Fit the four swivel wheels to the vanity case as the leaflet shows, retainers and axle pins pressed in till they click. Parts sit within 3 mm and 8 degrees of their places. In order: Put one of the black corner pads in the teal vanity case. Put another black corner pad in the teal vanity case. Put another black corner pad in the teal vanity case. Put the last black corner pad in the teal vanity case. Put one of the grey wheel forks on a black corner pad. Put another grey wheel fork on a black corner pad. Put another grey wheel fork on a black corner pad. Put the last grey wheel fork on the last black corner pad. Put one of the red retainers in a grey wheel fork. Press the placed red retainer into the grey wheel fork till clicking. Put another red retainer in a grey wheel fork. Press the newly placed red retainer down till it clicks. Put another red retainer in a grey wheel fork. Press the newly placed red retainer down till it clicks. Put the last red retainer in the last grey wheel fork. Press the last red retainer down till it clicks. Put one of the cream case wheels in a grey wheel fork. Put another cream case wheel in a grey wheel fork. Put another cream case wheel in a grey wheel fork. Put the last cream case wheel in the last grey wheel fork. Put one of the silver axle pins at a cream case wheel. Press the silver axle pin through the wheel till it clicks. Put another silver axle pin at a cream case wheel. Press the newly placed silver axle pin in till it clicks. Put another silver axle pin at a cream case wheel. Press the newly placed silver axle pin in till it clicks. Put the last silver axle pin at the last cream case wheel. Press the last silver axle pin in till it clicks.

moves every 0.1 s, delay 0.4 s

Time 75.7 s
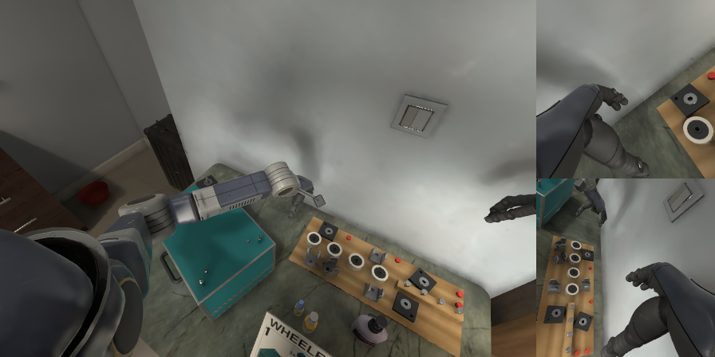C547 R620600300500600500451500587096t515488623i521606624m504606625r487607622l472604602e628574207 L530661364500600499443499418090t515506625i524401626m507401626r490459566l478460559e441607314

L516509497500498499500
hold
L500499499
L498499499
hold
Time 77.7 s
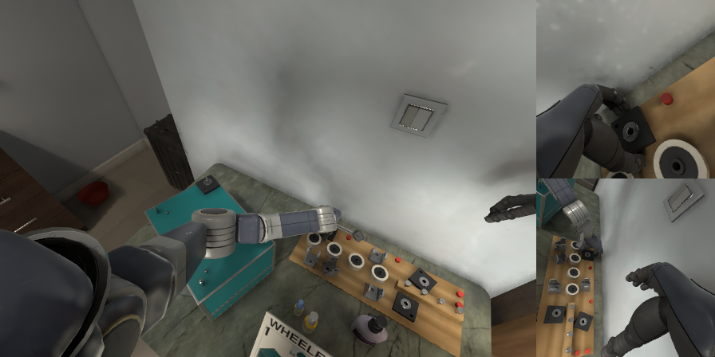C547 R620600300500600500451500587096t515488623i521606624m504606625r487607622l472604602e628574207 L556691359500600500449500414068t515496625i524412626m506414626r490459566l478460559e472612310

Lt500496500i500505500m500502500
Lt500501500i500505500m500500499
Li500505500
Lt500495500i500502500m500504499
Lt501484499i499505499m500508499r500500498l501500498
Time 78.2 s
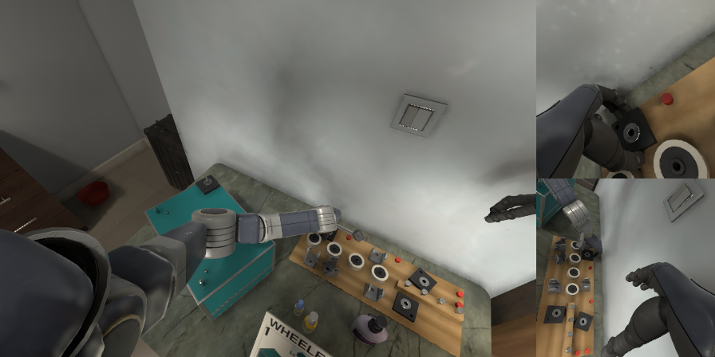C547 R620600300500600500451500587096t515488623i521606624m504606625r487607622l472604602e628574207 L556691359500600500449500414058t515492625i524418626m506421626r490459566l478460559e472612310

Lt501475497i499508498m500511498r500500497
Lt501475497i499510498m500511497l501500497
Lt501475496i499512498m499513497r500500497
L499497499r500500497l500500498
L499489499l500500498
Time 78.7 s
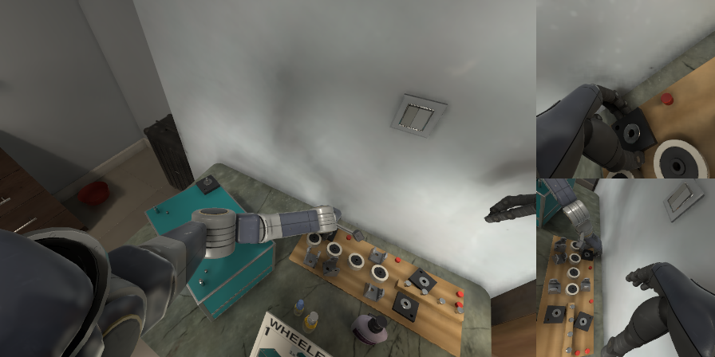C547 R620600300500600500451500587096t515488623i521606624m504606625r487607622l472604602e628574207 L556691359500600500449500414055t515492625i524422625m506422625r490459565l479460558e472612310

L497479500500501500500r500500497l500499498e491494507
L489468499500505500500e477493511
L478460498500510500500m500513497r500499497l500499498e462494511
L467457498500516500500e451493510
L460456498499520500500e447488508
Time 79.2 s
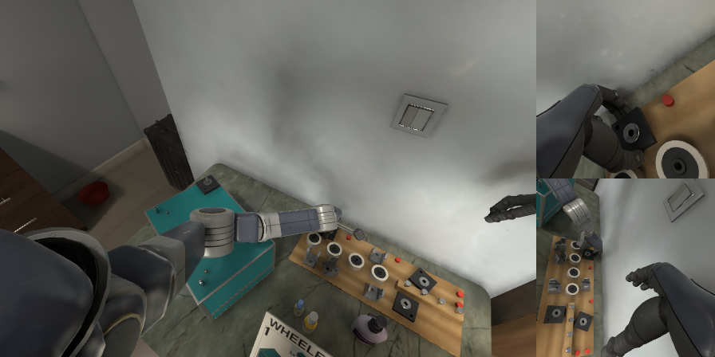C547 R620600300500600500451500587096t515488623i521606624m504606625r487607622l472604602e628574207 L556688359500600501449500414053t515491624i524422625m506422625r490460560l479460555e471612311

L457457497499521500500r499499498l500499498e447483506
L457457497500521500500e450479505
L456459497500522500500
L453460497499522500500
L450464497499522501500
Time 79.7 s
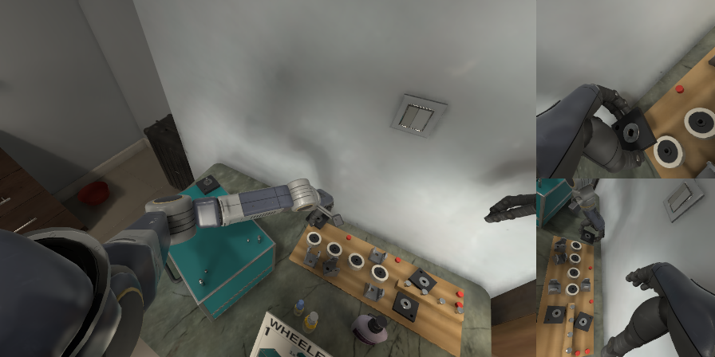C547 R620600300500600500451500587096t515488623i521606624m504606625r487607622l472604602e628574207 L541666358500600501429501430053t515491624i524422625m506422625r490459557l478459552e450608315

L448469497499523501500
L445475497499523500500
L443480496499523500500
L441485496500523500500e473492482
L440490497500522500500e477493483
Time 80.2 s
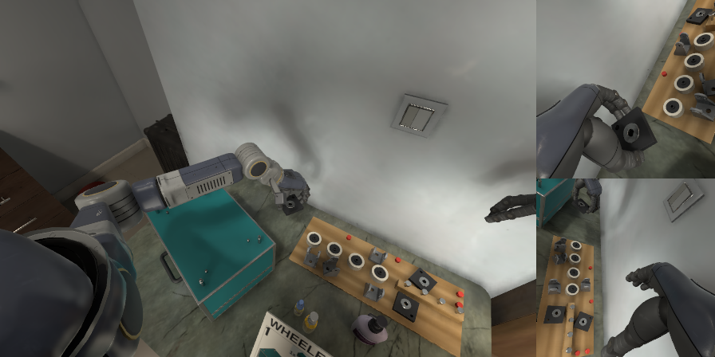C547 R620600300500600500451500587096t515488623i521606624m504606625r487607622l472604602e628574207 L516646356500600501407500463053t515491624i524422625m506422625r490458556l478458551e424597314

L439494497499521500500e482494485
L439496497499522500500e485493487
L439496497499522500500e488492491
L439497497499521500500e490490494
L439497497500521500500e491488496
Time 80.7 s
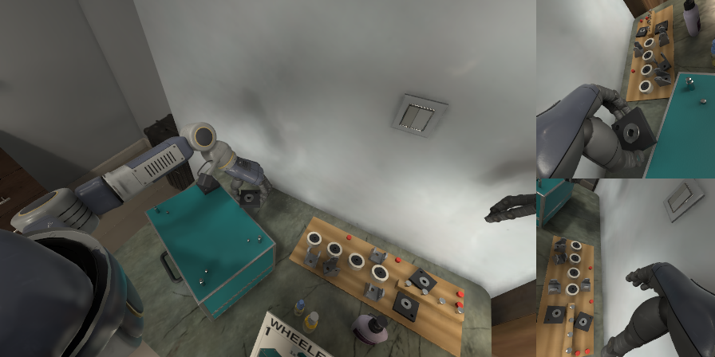C547 R620600300500600500451500587096t515488623i521606624m504606625r487607622l472604602e628574207 L486637354500600501400500504053t515491624i524422625m506422625r490458556l478458551e407592304

L440497496500521501500e492486498
L440497496500521501500e494485501
L440497497500521500500e496485503
L443497497499520500500e496479504
L448497497499519501500e496470506
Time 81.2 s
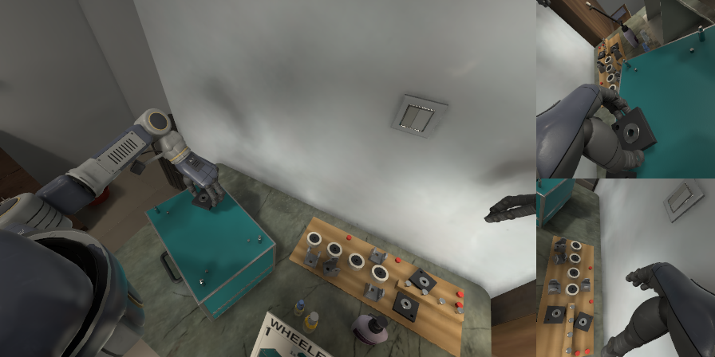C547 R620600300500600500451500587096t515488623i521606624m504606625r487607622l472604602e628574207 L453636352501600501410501543053t515491624i524422625m506422625r490458556l478458551e400588298

L459497498500515501500e498472508
L473497498500510501500e500483505
L486498498
hold
Lt500475497r500499500
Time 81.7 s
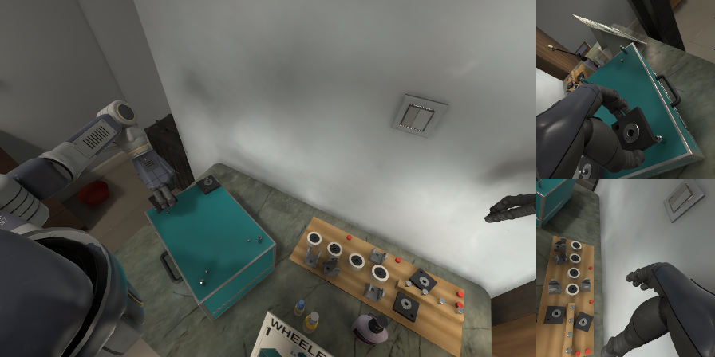C547 R620600300500600500451500587096t515488623i521606624m504606625r487607622l472604602e629574207 L424635350501600500431501572053t515491624i524422625m506422625r490458556l478458551e397578298

hold
hold
hold
L501500499
hold
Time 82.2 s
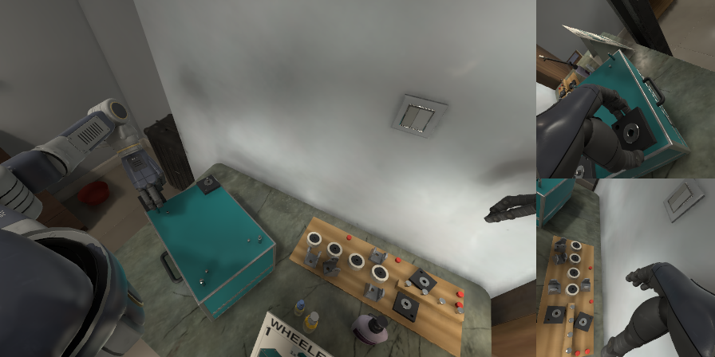C547 R620600300500600500451500587096t515488623i521606624m504606625r487607622l472604602e628574207 L418634350500600500435500576053t515491624i524422625m506422625r490458556l478458551e396573299

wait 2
L500501498501500499500
L500503497
L500504497501500499500
L501504497
L501505497501500499500m500514496
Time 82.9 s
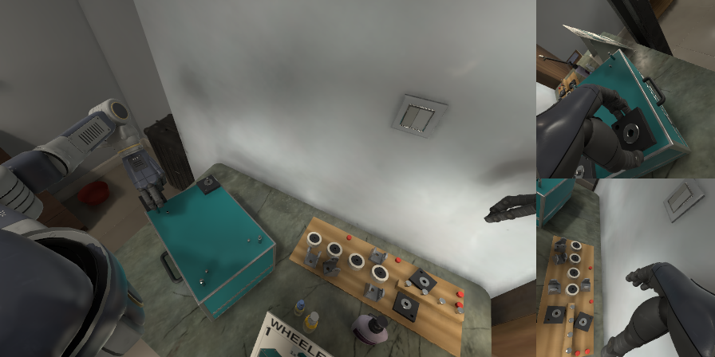C547 R620600300500600500451500587096t515488623i521606624m504606625r487607622l472604602e628574207 L419635350500600500435500576053t515491624i524422625m506422625r490457556l478458551e396573299

L501505496501500498500
L500505496
L500505497501500499500
L500505498
L500504499
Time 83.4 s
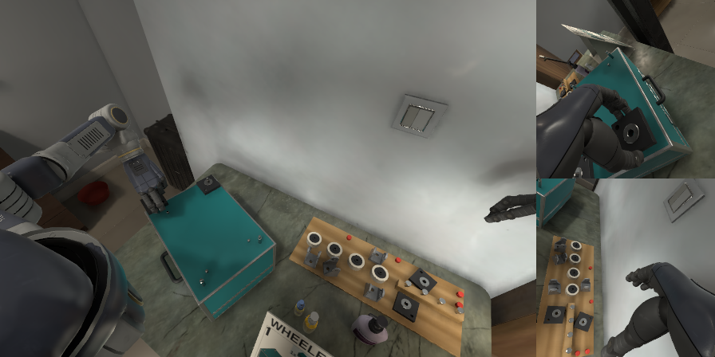C547 R620600300500600500451500587096t515488623i521606624m504606625r487607622l472604602e628574207 L419637349502600502435500576053t515491624i524422625m506422625r490457556l478458551e396575298

L500505499
L500505499
L500505499t502475497
L500505499
L500505499
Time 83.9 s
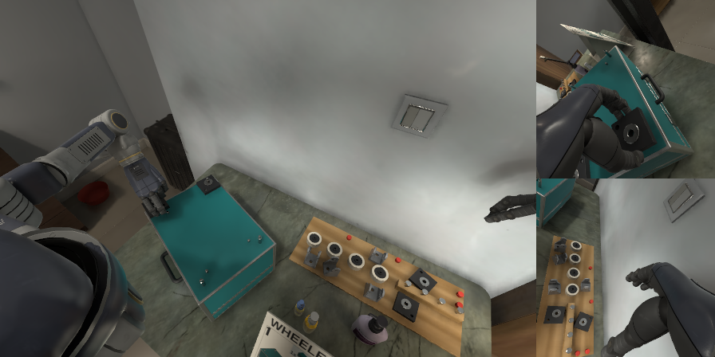C547 R620600300500600500451500587096t515488623i521606624m504606625r487607622l472604602e629574207 L419640348504600503435500576053t514491624i524422625m506422625r490457556l478458551e395577297

L500505499
L500505499
L500505499
L500505499
L500505499
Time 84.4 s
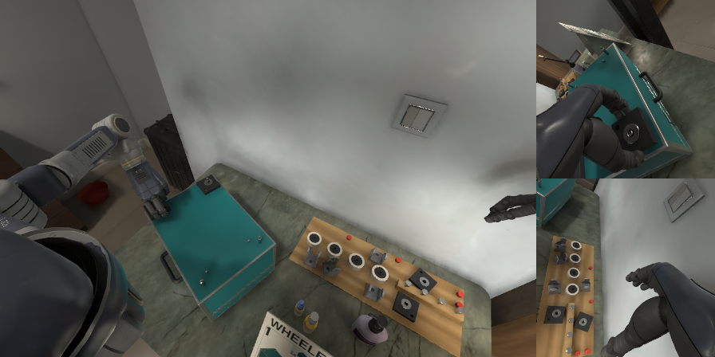C547 R620600300500600500451500587096t515488623i521606624m504606625r487607622l472604602e628574207 L419643348504600502435501576053t515491624i524422625m506423625r490457556l478458551e396579297

L500505499e501498502
L500504499e501498503
hold
hold
hold
